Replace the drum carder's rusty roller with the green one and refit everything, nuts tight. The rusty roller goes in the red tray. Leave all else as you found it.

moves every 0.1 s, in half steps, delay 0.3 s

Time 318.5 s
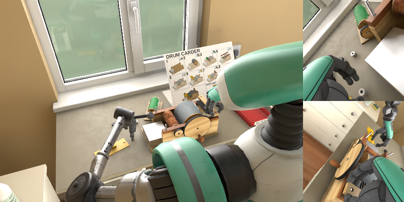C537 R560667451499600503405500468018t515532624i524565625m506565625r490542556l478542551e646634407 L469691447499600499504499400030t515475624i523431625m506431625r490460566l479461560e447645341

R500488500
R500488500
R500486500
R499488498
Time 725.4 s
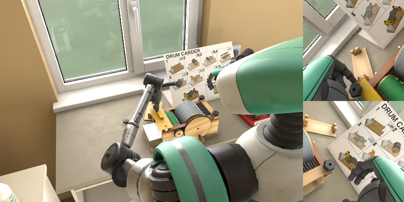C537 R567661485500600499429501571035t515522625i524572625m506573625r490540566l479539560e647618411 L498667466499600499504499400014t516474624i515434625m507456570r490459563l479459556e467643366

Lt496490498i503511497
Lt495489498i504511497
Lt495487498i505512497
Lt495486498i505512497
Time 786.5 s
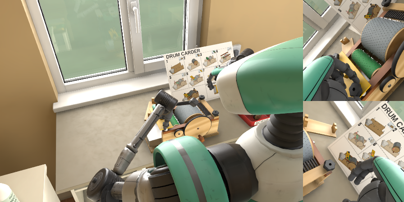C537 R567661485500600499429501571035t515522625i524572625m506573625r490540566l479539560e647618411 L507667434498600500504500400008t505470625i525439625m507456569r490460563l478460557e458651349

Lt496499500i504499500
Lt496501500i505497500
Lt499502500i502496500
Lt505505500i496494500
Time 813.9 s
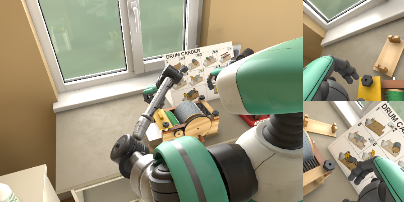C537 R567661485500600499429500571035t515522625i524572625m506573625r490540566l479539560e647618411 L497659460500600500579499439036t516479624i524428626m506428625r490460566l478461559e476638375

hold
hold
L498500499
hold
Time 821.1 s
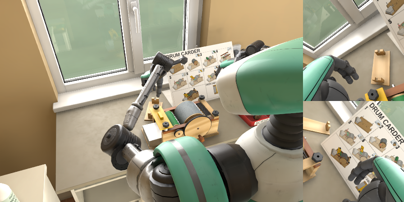C537 R579651489500600499429500571035t515522625i524572625m506573625r490540566l479539560e652615409 L497642465500600500543500410036t515479624i524428625m506428625r490460566l478461560e468628376

R517486507 L500464500
R511490502 L500478500
hold
hold
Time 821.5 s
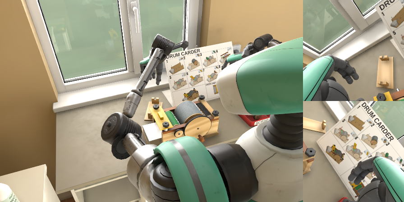C537 R585646491500600499429501571035t515522625i524572625m506573625r490540566l479539560e653614408 L498629465499600500543500410036t515479624i524428625m506428625r490460566l479461559e470621379

hold
R500500500
hold
hold
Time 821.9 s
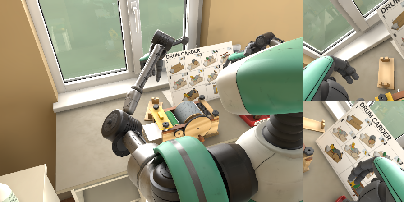C537 R586646491500600499429501571035t515522625i524572625m506573625r490540566l479539560e653613408 L498627465499600500543500410036t515479624i524428625m506428625r490460566l479461559e470621379

hold
hold
hold
hold
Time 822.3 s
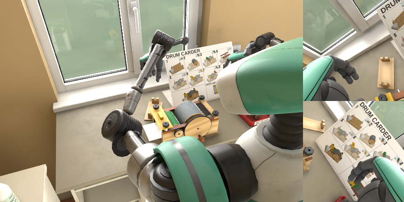C537 R586646491500600499429501571035t515522625i524572625m506573625r490540566l479539560e653613408 L498627465499600500543500410036t515479624i524428625m506428625r490460566l479461559e470621379

hold
hold
hold
hold
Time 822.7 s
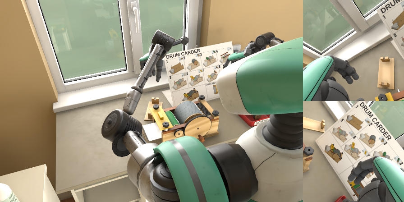C537 R586646491500600499429501571035t515522625i524572625m506573625r490540566l479539560e653613408 L498627465499600500543500410036t515479624i524428625m506428625r490460566l479461559e470621379

done
